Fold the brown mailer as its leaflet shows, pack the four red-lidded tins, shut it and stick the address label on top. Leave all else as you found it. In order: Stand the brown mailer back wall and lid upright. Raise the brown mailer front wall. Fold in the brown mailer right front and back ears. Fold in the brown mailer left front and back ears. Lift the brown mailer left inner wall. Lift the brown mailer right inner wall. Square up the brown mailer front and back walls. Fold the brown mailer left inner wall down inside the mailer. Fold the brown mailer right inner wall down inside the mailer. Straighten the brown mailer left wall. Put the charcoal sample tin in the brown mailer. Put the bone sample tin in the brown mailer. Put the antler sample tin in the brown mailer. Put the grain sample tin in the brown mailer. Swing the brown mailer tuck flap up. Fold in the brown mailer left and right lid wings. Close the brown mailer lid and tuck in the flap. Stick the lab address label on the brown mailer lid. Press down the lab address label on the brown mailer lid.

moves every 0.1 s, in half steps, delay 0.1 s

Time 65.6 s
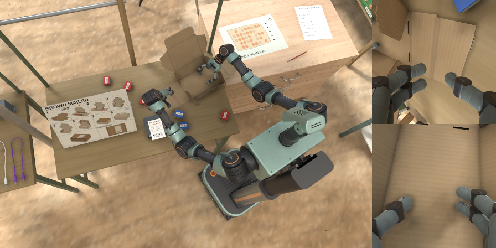C571 R552894461454583469434492575060t500461645i512538646m488538647e627849417 L494879422534584543430553452022t500522644i512482645m488483645e521857339

L486546494505510504500t500502501
L489534497i500496501
hold
hold
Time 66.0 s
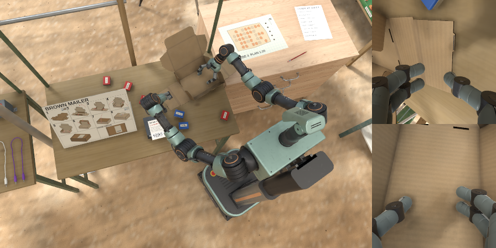C571 R552894461454583469434492575060t500461645i512538646m488538647e627849417 L491887420535583544423552463026t500522645i512479646m488479646e521858336

L500502504
Rt500512500
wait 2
L499502507
Rm500493499
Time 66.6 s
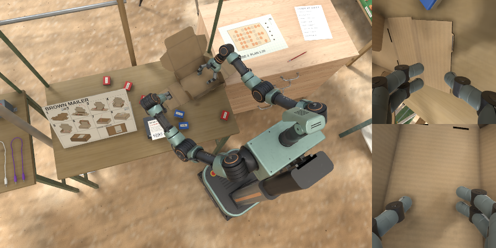C571 R552894461454583469434492575060t500461646i512538646m488538647e627849417 L491887420534583544423552462027t500523645i512478646m488478646e521858336

hold
L499502503
hold
Rm500495500 L499506503
L499514503
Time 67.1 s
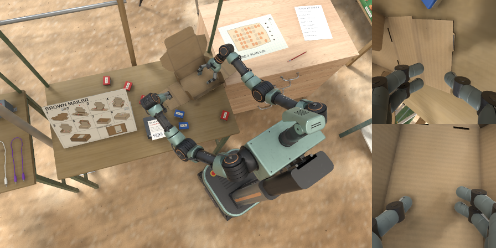C571 R552894461454583469434492575059t500461646i512538646m488536646e627849417 L491887421534583544423552462027t500523645i512478646m488478646e521858337

Rm500496500 L499522503
L499526503
Rm500497500 L501526502
L501526502
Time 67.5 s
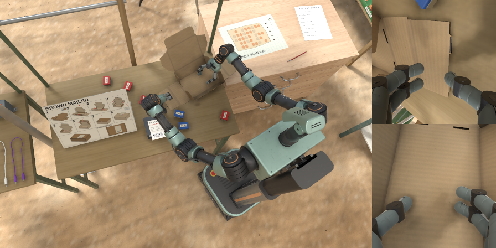C571 R552894461454583469434492575059t500461646i512538646m488536646e627849417 L491890420534583544423552462027t500523645i512478646m488478646e521859336

Rt500511499m500497501 L505520506
Rm500498501 L514512513
L519502515501500497500
L513488511502500495500t500503501
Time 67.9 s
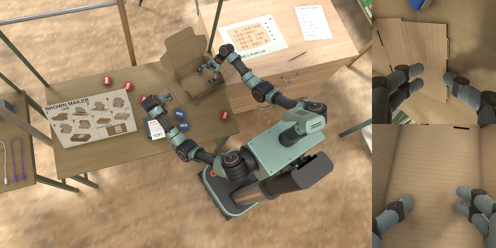C571 R552894461454583469434492575059t500462645i512538646m488537646e627849417 L493893421534583544423551463025t500521644i512478646m488478646e522860336

Rm500498501 L507478510504502491500t500502501
Rt500510500m500499501 L504470507509504486500
L504468507513506482500t500497500
L505468509513506477500
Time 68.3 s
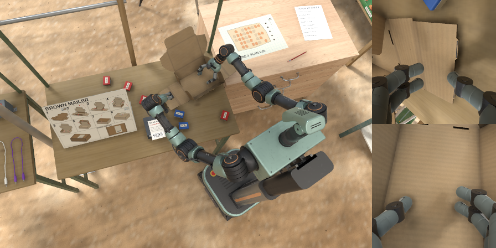C571 R552894461454583469435492575059t500461645i512538646m488536647e627849417 L494889422538580546425556465032t500528646i512478646m488478646e522859336

Rm500500501 L506470512516506474500t500494499
L512472514517506473500t500492498
Rm500501500 L517476516519508472500t500490498
Rt500510500 L522478520519508472500t500490498
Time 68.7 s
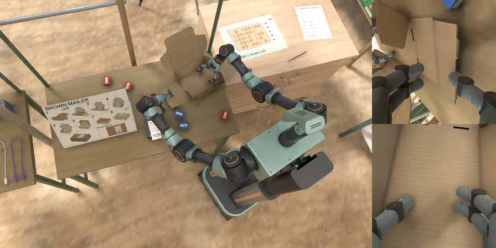C571 R552894461454583469435492575059t500461645i512538646m488536647e627849417 L494882422552568552434570474033t500529646i512478646m488478646e518856335

Rm500501500 L528482524516508474500t500491499
L531488525513506477500
Rm500502501 L519492515
Rt500509500 L493496499500500500500t500503501
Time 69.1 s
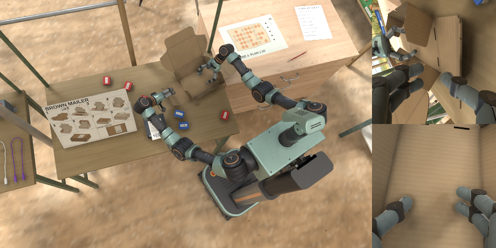C571 R552894461454583469434492575059t500461645i512538646m488537646e627849417 L499877425564553556445582485023t500518644i512478646m488478646e517854337

L472494485494498510500t500505501
L467488484492496511500
Rm500503501 L467492481492496511500
L463508476489496517500
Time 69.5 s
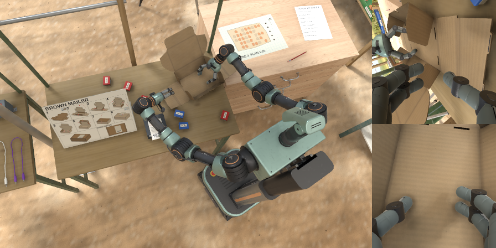C571 R552894461454583469434492575059t500461645i512538646m488537646e627849417 L496876423562556555443580483026t500522645i512478646m488478646e515853336

Rt500508500 L470526482489496517500t500501500
L486540494492498511500
Rm500504501 L498538505
Rt500508501 L502524508
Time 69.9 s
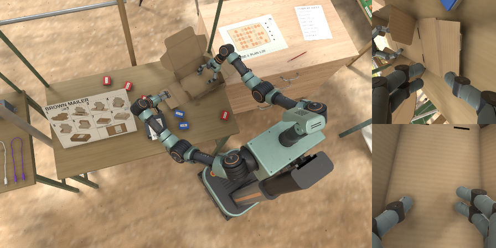C571 R552894461454583469434492575059t500462645i512538646m488537646e627849417 L490881419555565553436573477028t500523646i512478646m488478646e515854334

L500508504
Rt500507501
hold
Rm500505501
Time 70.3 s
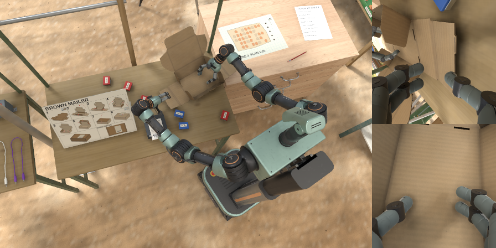C571 R552894461454583469434492575059t500462646i512538646m488537647e627849417 L491882419555565553436573477028t500523646i512478646m488478646e515854334

L497504504496496497500
L491516509484478490500
Rt500506500 L484528513472460481500
Rm500506501 L483536515469454475500
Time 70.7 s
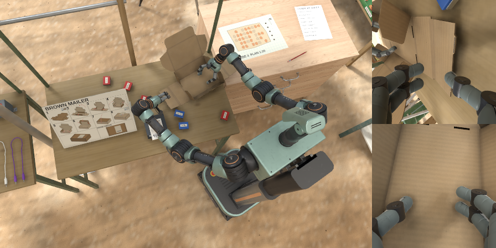C571 R552894461454583469434492575059t500462646i512538646m488537647e627849417 L490884420552566553441574466028t500523646i512478646m488478646e515854334

L485534515474458475500
L493532513485470481500
Rt500505500 L500530513496478484500
L512522514502488490500
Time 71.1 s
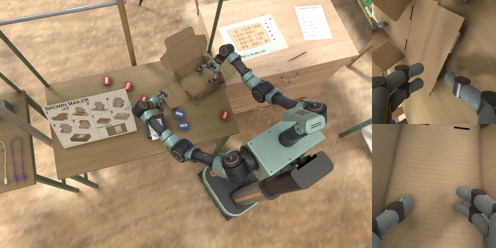C571 R552894461454583469434492575059t500462646i512538646m488537647e627849417 L487890422549567556465574442028t500523646i512478646m488478646e516854335

Rm500507501 L517508516505496493500
L521502518506500495500
L523502518504500495500
Rt500505501 L521496518505500497500
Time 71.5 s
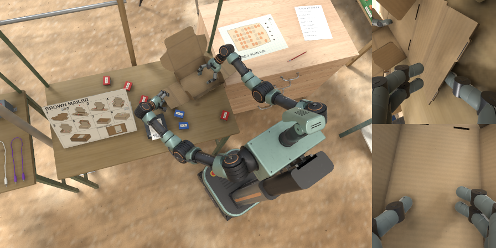C571 R552894461454583469435492575059t500461645i512538646m488537647e627849417 L491892424550562560471578444028t500523645i512478646m488478646e518857334

Rm500508501 L520488517
L516476514505504504500
Rt500505501 L518462513504508512500
Rt500505501 L518454513502510517500
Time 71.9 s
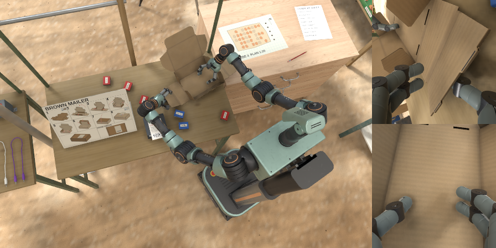C571 R552894461454583469434492575060t500461645i512538646m488538647e627849417 L495888427550561562469579447028t500524646i512478646m488478646e520859334

L522452516501510520500
L525454518499510521500
L531456520498510522500t500498499
L532458522497510520500
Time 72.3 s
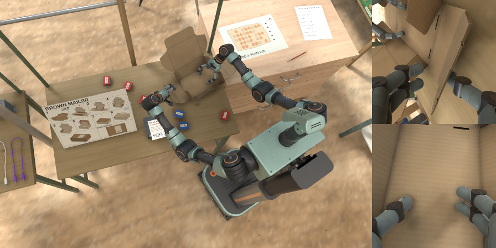C571 R552894461454583469434492575060t500461646i512538646m488539647e627849417 L500878429545567559455574450029t500525646i512478646m488478646e522859336

L533462524497508520500
Rt500504500m500506500 L535466524495508521500
L542470528495508521500t500498499
Rt500504501 L543474532497508520500t500497500
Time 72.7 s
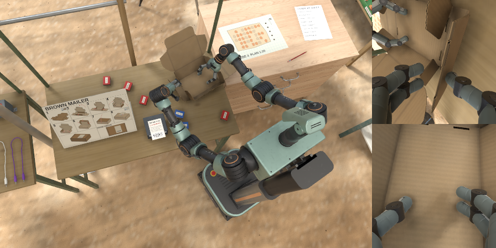C571 R552894461454583469434492575060t500461645i512538646m488539647e627849417 L507871433538575554441565451029t500524645i512478646m488478646e526859342

L543482532496506518500
Rm500504501 L543486532496504513500
L545488531495504512500
Rm500501501 L546492532493504513500
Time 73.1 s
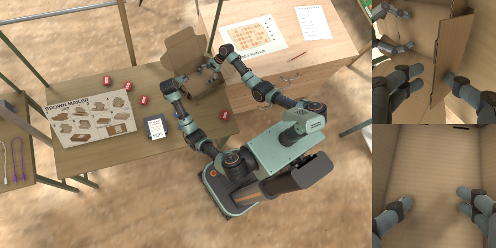C571 R552894461454583469434492575062t500461646i512538646m488541647e627848418 L517866440530581551432556452027t500522646i512478646m488478646e536858352

L543496532492502511500
Rm500500501 L527500522
L506502508
Rm500499500 L476506488503502494500t500500499
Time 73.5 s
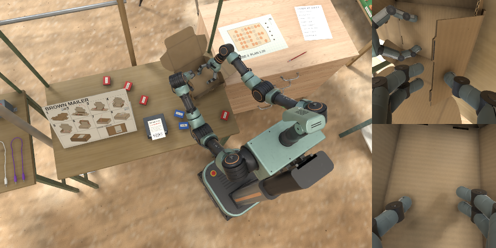C571 R552894462454583469435492575062t500460646i512538646m488541647e627849417 L523866443527584548429550451027t500522646i512478646m488478646e543857357

L451512471508504489500
Rm500498499 L440516463510504488500
L440520463511502487500t500501500
Rm500497500 L448526469510502488500t500501501
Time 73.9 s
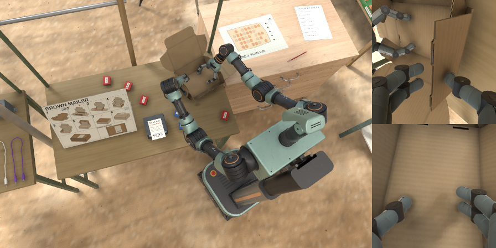C571 R552894462454583469434492575062t500460646i512538646m488541647e627848418 L514867438533579551431557456027t500522645i512478646m488478646e535858351

Rt500505500 L453532470508504489500
Rm500497500 L457536473509504491500
Rt500506500m500496500 L459536474509502491500
L474524484
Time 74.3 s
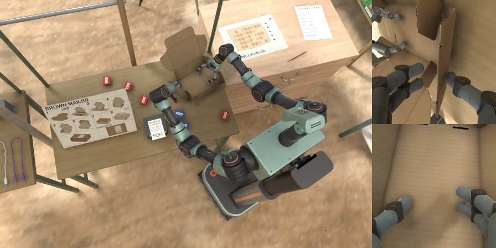C571 R551894462454583469435492575062t500460645i512538646m488540646e627848418 L505874431540573556435565461028t500523646i512478646m488478646e526860341

L488510495
Rm500495500 L499502503
L500500504500500500500
Rm500494500
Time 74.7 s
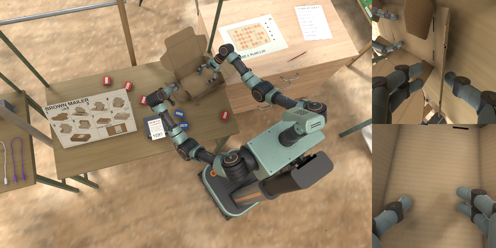C571 R551894462454583469435492575062t500460645i512538646m488540646e627849417 L502875430541572557436567462028t500523646i512478646m488478646e524860338

Rt500507501 L498498501t500504500i500496500m500496500
L491486491t500513500i500487500m500487500
Rm500493500 L483472480t500515500i500484500m500484500
L475452470
L477438469499498498500
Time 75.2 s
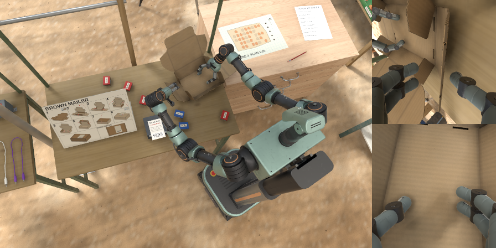C571 R551894462454583469435492575062t500460646i512538646m488539646e627848418 L501873428541571557436567462048t500533646i512468647m488468647e522859336

L492436484490486489500
L511446503480472479500t500501500i500499500
Rt500508500 L530474523471460470500
L540498533465450464500
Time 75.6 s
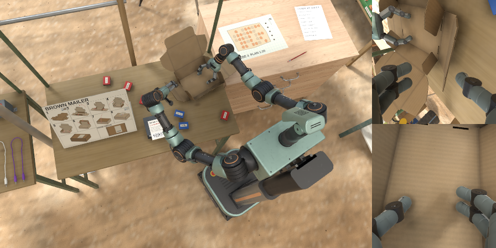C571 R551894462454583469434492575061t500460646i512538646m488538647e627848418 L499860424540572556444568452059t500539646i512462646m488462646e518856336

L544512536463444463500
L544514536462442461500
Rt500508501 L544514536461442459500
L542514537464444460500
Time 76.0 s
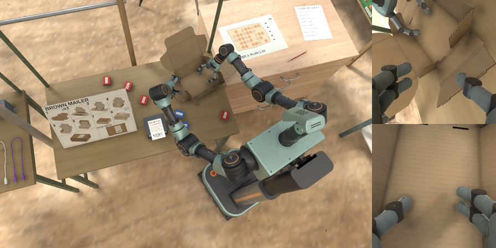C571 R551894462454583469435492575061t500460645i512538646m488538647e627849417 L509861431539576552492559420060t500539646i512462646m488462646e526857346

L542512537464444460500
Rm500495500 L545514540462442461500
Rt500508500 L552520543462442461500
L561530547465446462500
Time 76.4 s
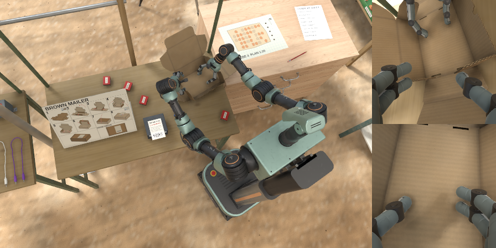C571 R552894462454583469434492575060t500460646i512538646m488538647e627848418 L516863437540578548533536413060t500539646i512462646m488462646e532856351

Rt500509500 L569542550475462473500
L570556552485484488500
L550580544489512501500
L526598534489530510500
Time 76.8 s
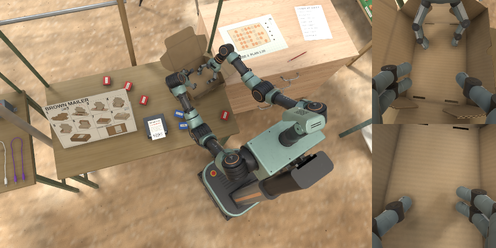C571 R552894462454583469434492575060t500460646i512538646m488538647e627849417 L530871446543579544560511421060t500539646i512462646m488462646e542856358

L507596519492530511500
L500580509497518506500
Rm500496500 L497558504499508503500
L496540502
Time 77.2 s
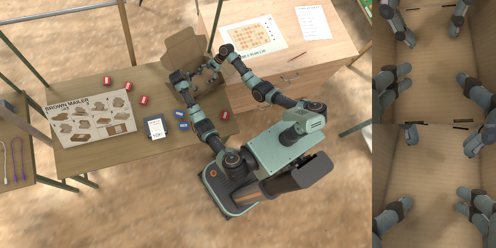C571 R552894462454583469434492575060t500460646i512538646m488538647e627849417 L534890450545584532545509411060t500539646i512462646m488462646e544852363

L498532501
L498530501
L498532501
Lt500501501
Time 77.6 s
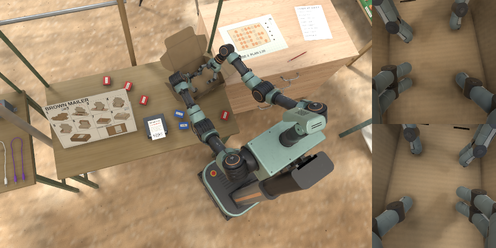C571 R552894461454583469434492575059t500462646i512538646m488538647e627849417 L534894450545583531544510411059t500538645i512462646m488462646e544851363

Rt500506500
Rt500505500 Lt500502501
R497532504t500508500i500496500m500494500
R497518504t500513500i500488500m500487500 Lt500503502
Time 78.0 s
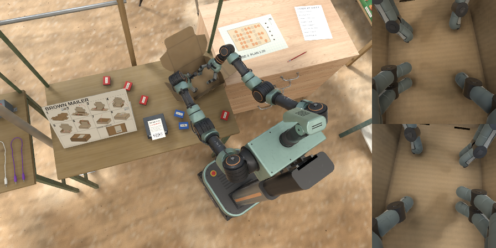C571 R552894461454583469435492575058t500463645i512538646m488537647e627849417 L534894450546583530544509411059t500538645i512462646m488462646e543851363

R497498504t500512500m500488500 Lm500500501
R496472502t500512500i500488500m500488500
R496442497501504502500i500495500m500494500 Lm500499501
R489414488499518507500t500503500i500496500m500494500 Lm500497501
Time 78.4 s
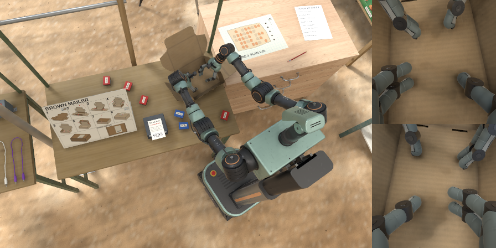C571 R552891461454583470435491575034t500475646i512525647m488526647e627850416 L533894451546583530544508410061t500541645i512462646m488465646e543851363

R487404480498528513500t500510497i500493498m500492498 Lt500499501m500496501
R512416489510512520500t500501500i500498500m500497500 Lt500499501m500496501
R546432510528488524500 Lt500499501m500495500
R576454526544466524500 Lt500499501
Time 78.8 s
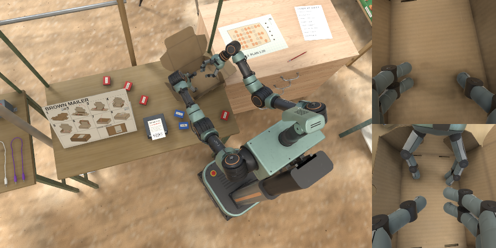C571 R554871460441579481443476579025t500479645i512521646m488521647e630857411 L534894451546583530544508410060t500540646i512462646m488464647e543851363

R587472534550454523500
R591480536552448522500t500499500 Lt500499501m500496500
R592480538555448523500 Lm500497501
R595486536556454525500 Lt500498501m500497501
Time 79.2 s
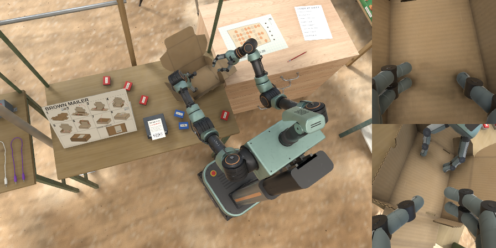C571 R570866465435575488430446547027t500477645i512522646m488522647e642862414 L534894451546584530544508410061t500540645i512462646m488461646e543851363

R604498531557460527500
R602524519550478531500
R598546506542494537500
R592558495536506540500
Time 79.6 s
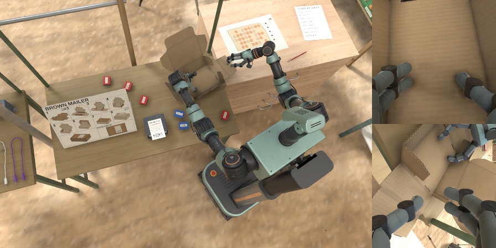C571 R591867471422563499437423506028t500477645i512522646m488522647e670868416 L534894451546584530544508411061t500540646i512462646m488461647e543851363

R588560492533510542500 Lt500498501
R584562492530510541500 Lm500498501
R564570498524510533500 Lt500498501
R540576504517510520500
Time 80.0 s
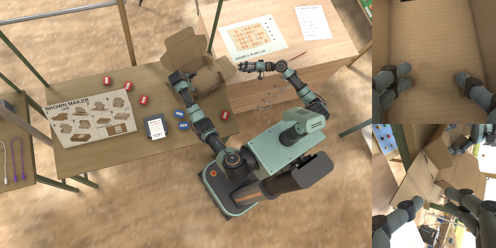C571 R609878469409538515460409490028t500477645i512522646m488522647e709866401 L534894450546584530544508411061t500539646i512462646m488461647e543851363

R513578504510506511500 Lt500498501
R496572505 Lm500499500
R484560508
R476548515
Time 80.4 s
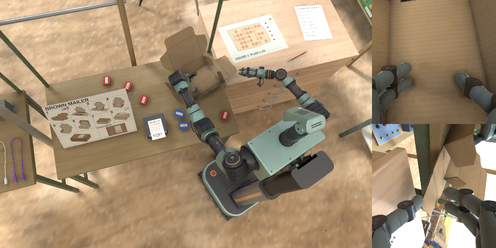C571 R611893470407530521467407485028t500477645i512522646m488522647e710869392 L534894450546584530544508411061t500539646i512462646m488461647e543851363

R466528522
R457512527
R452502529500500500500 Lm500499500
R453500531 Lm500500501
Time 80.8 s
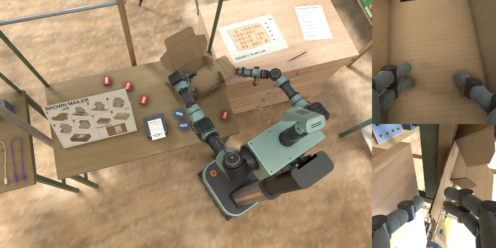C571 R605898474407530521467407485028t500477645i512522646m488522647e700874393 L534894450546584530544508410061t500539646i512462646m488461647e543851363

R458490528498498496500 Lm500500501
R465480523498494492500 Lm500501500
R472464515500490487500
R479450507499486480500
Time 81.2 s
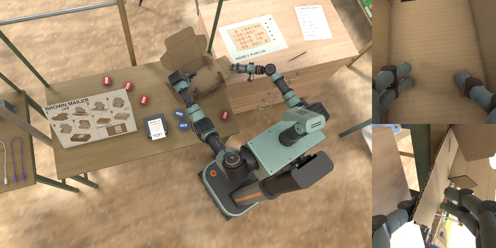C571 R596894479407534517463408484028t500477645i512522646m488522647e688875400 L534894450546584530544508410061t500540646i512462646m488461647e543851363

R484442499499480476500
R482442496499478471500
R476444492502478470500
R470448486504478469500 Lt500497500
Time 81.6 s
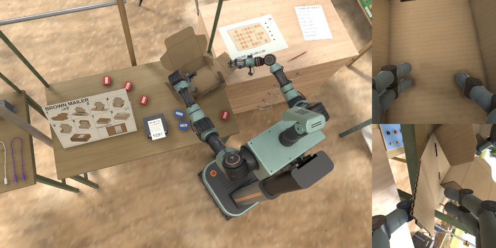C571 R594884478413548506451415479029t500476646i512522646m488522647e685872407 L534894451546584530544508410061t500540646i512462646m488461647e543850363

R466450482504480469500t500502500
R463454481505482470500
R459456478506482472500 Lt500496501
R458460476505482475500t500503499
